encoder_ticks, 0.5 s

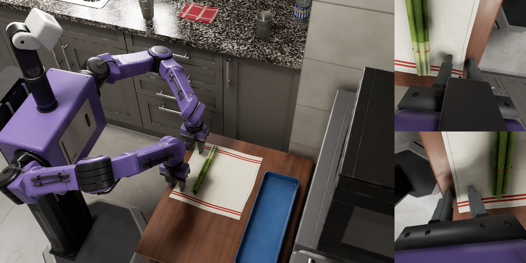R joints 117 0 52 94 103 64 -29, 435 46 13, 1 0 -100, 100 -7 0, 32. L joints 56 57 118 116 -68 -117 -1, 448 225 13, 1 0 -100, -100 7 -1, 31. Torso joints 671. Camera 859 -804 1389, -24 61 -76, 95 31 -5
3379,2043,2642,3113,3222,2775,1723,32,2680,2699,3387,3365,1277,712,2034,31,671

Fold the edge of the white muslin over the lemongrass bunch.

3386,2043,2646,3131,3223,2777,1736,0,2677,2716,3387,3389,1280,716,2041,0,671
